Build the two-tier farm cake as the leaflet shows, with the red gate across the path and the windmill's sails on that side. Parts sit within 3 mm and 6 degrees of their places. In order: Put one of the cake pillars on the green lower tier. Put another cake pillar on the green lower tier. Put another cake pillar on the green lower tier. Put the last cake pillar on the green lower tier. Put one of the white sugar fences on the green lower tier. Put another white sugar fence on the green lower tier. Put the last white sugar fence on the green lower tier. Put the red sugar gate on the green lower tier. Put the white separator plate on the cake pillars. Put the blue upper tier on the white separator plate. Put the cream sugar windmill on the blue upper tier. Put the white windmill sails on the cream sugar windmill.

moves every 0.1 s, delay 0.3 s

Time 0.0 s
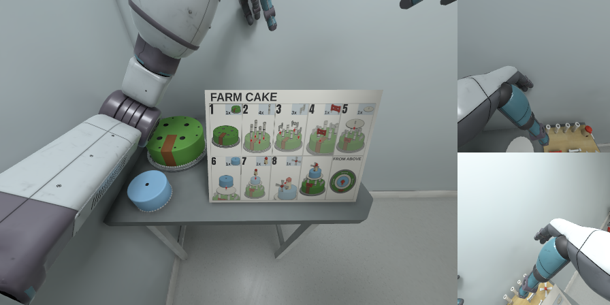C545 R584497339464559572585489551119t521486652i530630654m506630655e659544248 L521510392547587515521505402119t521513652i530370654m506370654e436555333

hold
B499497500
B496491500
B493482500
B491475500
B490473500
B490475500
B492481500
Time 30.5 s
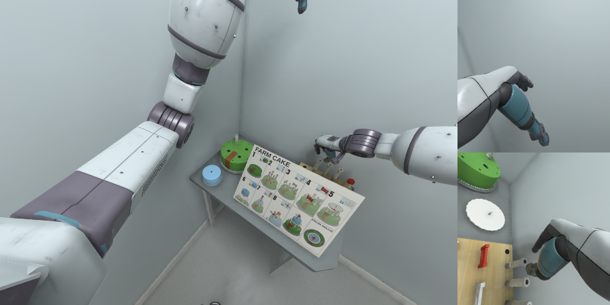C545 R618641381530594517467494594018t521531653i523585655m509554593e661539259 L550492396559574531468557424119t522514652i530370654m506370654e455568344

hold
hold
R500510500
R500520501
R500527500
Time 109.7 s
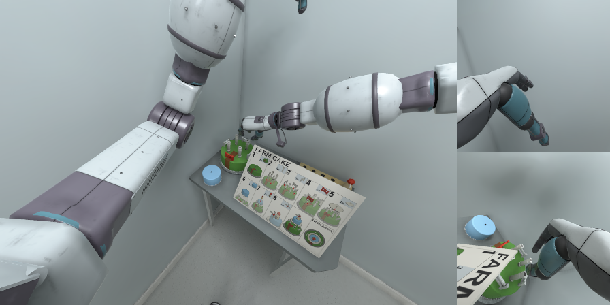C545 R526620394489587548406475524020t521529653i523585654m509554593e629518301 L550492396559574531468557424119t522514652i530370654m506370654e455568344

R541530501513487497500t501506499i501496499m500500499
R539534501513487497500t500501500i500501500m500499500
R538537501514487497500
R538539501514488497500t500505499i500497499m500500499
R536542500514488497500t501511498i501490498m500499496
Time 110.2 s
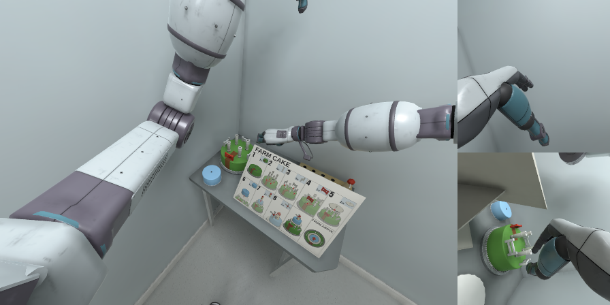C545 R547634396477574563403476493013t522535653i523581654m509554592e640533292 L550492396559574531468557424119t522514652i530370654m506370654e455568344

R532542500513489498500t501512497i502488498
R525539500512490498500t499496501i499505502m500500502
R518533500510492498500t499491502i499508502m500500503e496527501
R511525501506496499500m500501502
R505518501502499499500m500501501
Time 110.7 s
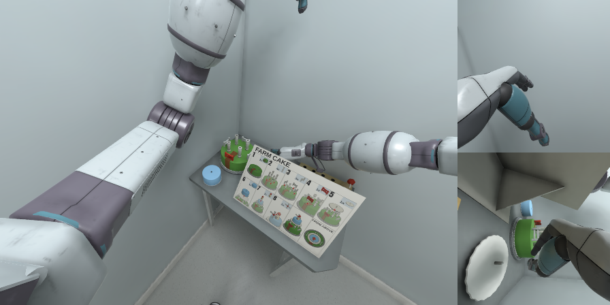C545 R564654396465558574407485467000t522543651i524575653m509553590e644554288 L550492396559574531468557424119t522514652i530370654m506370654e455568344

R501510500
R500504500500500500500
hold
hold
hold
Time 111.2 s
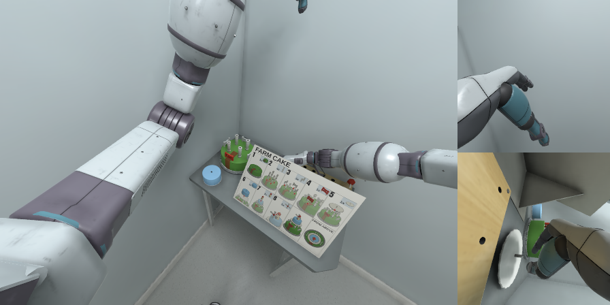C545 R567663396463554575408488463013t521535653i523582655m509554593e642560289 L550492396559574531468557424119t522514652i530370654m506370654e455567344

R500510499
R500519499
R500522499
R501516501
R500509500
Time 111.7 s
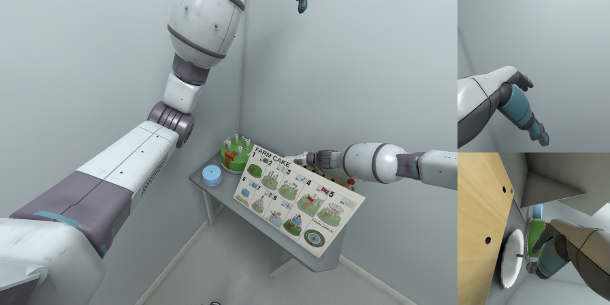C545 R567667396462554575408488462013t521535653i523582655m509554593e641563289 L550492396559574531468557424119t522514652i530370654m506370654e455568344

R500503500
hold
hold
Rt500502500
Rt500505500i500496500
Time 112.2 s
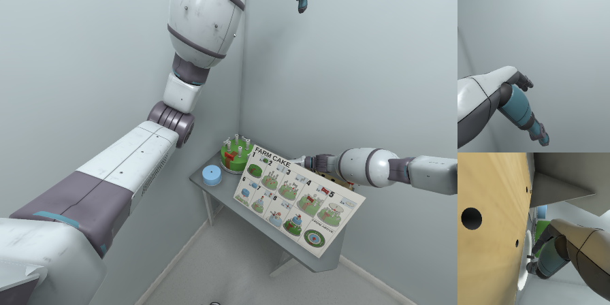C545 R568671396462554575408488462013t521535653i523582655m509554593e640566290 L550492396559574531468557424119t522514652i530370654m506370654e455567344

Rt500505500
Rt500505500i500496500
Rt500504500i500496500
Rt500504500
Rt500504500i501496500
Rt500504500i501496500
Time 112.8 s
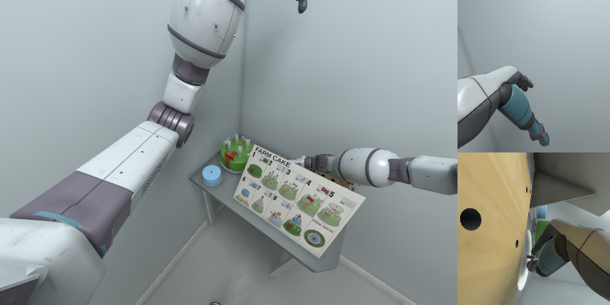C545 R567671396462554575408488463006t522540653i523578655m509554593e640566290 L550492396559574531468557424119t522514652i530370654m506370654e455568344

Rt500504500i501496500
Rt500504500i500496500
Rt499500500i499500500
Rt500503499i500497499m500500499
Rt501507498i501494498m500500496
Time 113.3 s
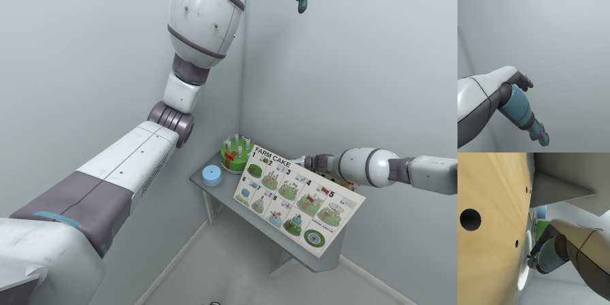C545 R568671396462554575408488463000t522546654i524572655m509554593e640566290 L550492396559574531468557424119t522514652i530370654m506370654e455568344

Rt501508497i501493497
Rt500508498i501492498m500500496
Rm500500496
Rm500500496
Rm500500496
hold
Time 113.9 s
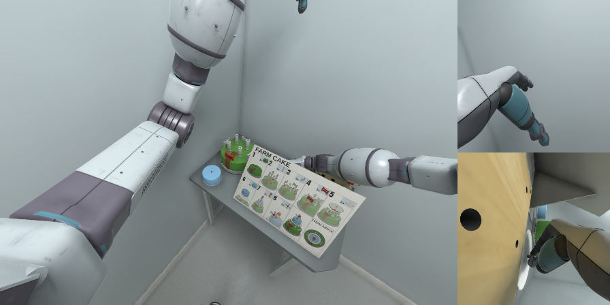C545 R568671396462554575408488463000t522547653i524571654m509555589e640566290 L550492396559574531468557424119t522514652i530370654m506370654e455568344

R500499500t501508497m500500496
R500494500
R500487500m500500497
R500479500m500501497
R501475500e506481497
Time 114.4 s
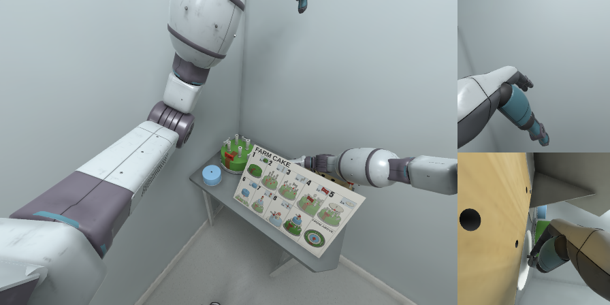C545 R567671396462554575408488463000t521547653i524571655m509555582e640566290 L550492396559574531468557424119t522514652i530370654m506370654e455568344

R501478499e505482498
R499483500
R499492500
hold
hold
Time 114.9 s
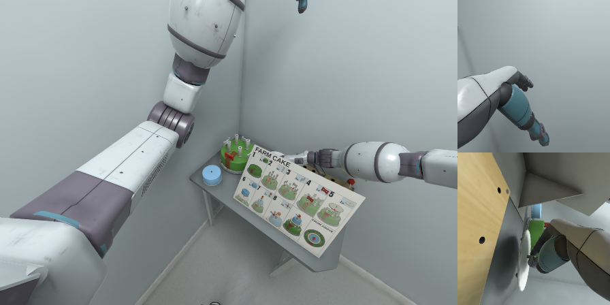C545 R568661397463554575408488463000t521547653i524571655m509556578e643559288 L550492396559574531468557424119t522514652i530370654m506370654e455567344

R501499500
hold
hold
R499495500
R499490500
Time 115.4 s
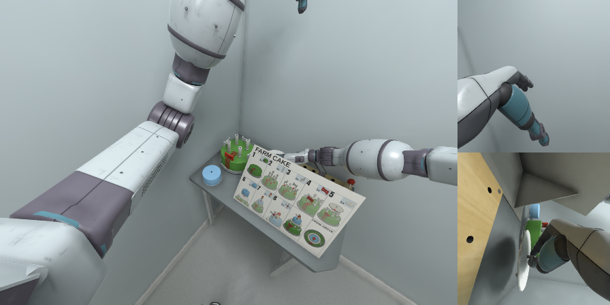C545 R568659396462554575408488463000t521547653i524571655m509556578e643557288 L550492396559574531468557424119t522514652i530370654m506370654e455568344

R499482500
R497477500
R491469502
R485463504
R476460506e498475505
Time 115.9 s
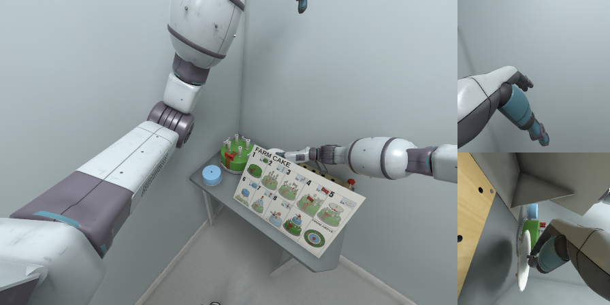C545 R567655396462554575408488463000t521547653i524571655m509556578e644554287 L550492396559574531468557424119t522514652i530370654m506370654e455568344

R468461507499499501500e494475509
R462464508e490479513
R459468509500499501500e488483514
R456471510500500502500e486487516
R454475510
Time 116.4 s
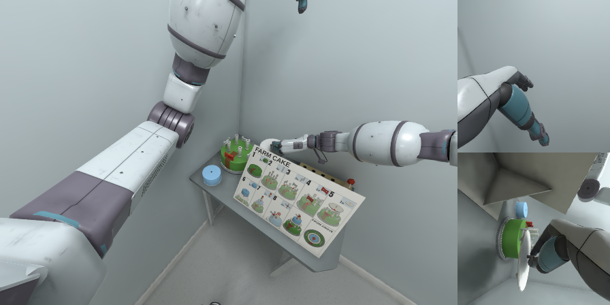C545 R557636399462554575408488462000t521547653i524571655m509556578e644543288 L550492396559574531468557424119t522514652i530370654m506370654e455568344

R453480510500499501500
R452483511500499502500
R451493510
R454504509
R466515507500499501500
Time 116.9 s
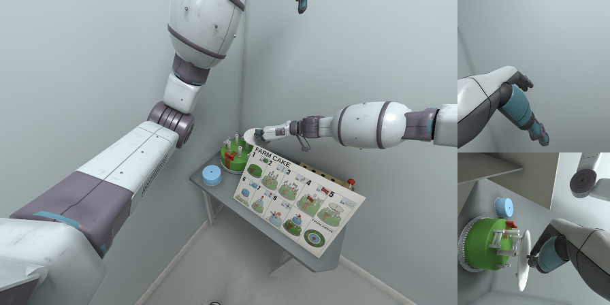C545 R531620404460554574409485461000t521547653i524571655m509556578e634536299 L550492396559574531468557424119t522514652i530370654m506370654e455567344

R479522505
R491523502500500501500e491518507
R497517500
R500509499
R500504499
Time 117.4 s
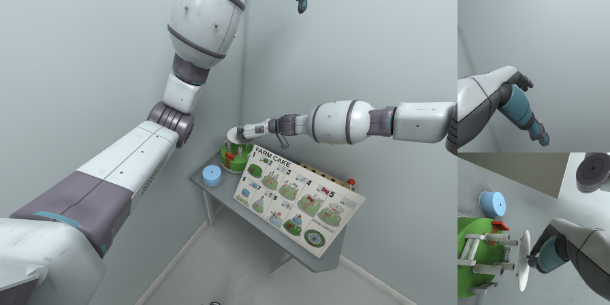C545 R513626408458554573410484461000t521547653i524571655m509556578e625544308 L550492396559574531468557424119t522514652i530370654m506370654e456568344

R500501500
hold
hold
hold
R500502499500499500500t501507498i501492497
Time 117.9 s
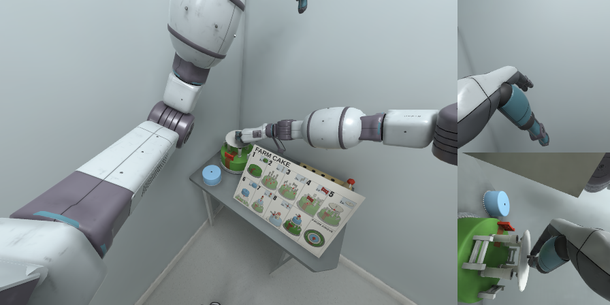C545 R513630408458554573409483461000t521547653i524571655m509556578e624546308 L550492396559574531468557424119t522514652i530370654m506370654e455568344

R500504498500497501500
R500504499
R500503500
R499502500
R500503500
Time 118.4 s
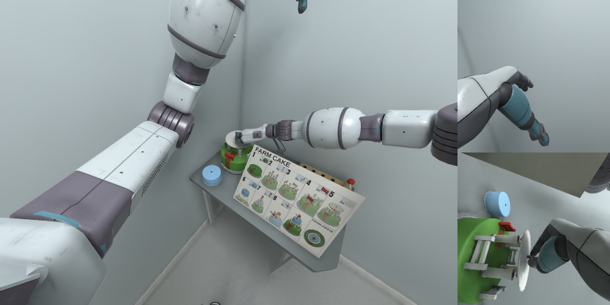C545 R512631408457553573410483459000t521547653i524570655m509556578e624547308 L550492396559574531468557424119t522514652i530370654m506370654e455568344

R500503500
R500503500
R500502500
hold
R500500500
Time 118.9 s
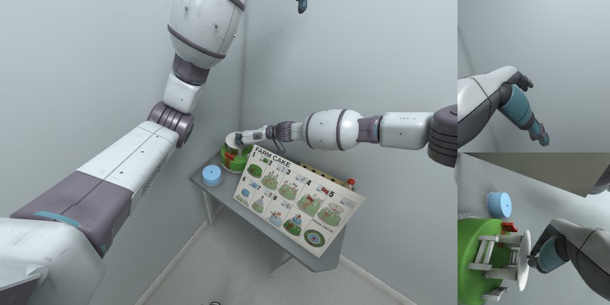C545 R512633408456553572411482459000t521547653i524570655m509556578e623549309 L550492396559574531468557424119t522514652i530370654m506370654e455568344

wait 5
R500501500
R500503499500501500500t501505498i501494498
R500503499t500502500i500498500
R500502499500501499500t500499500i500501500
R500501500
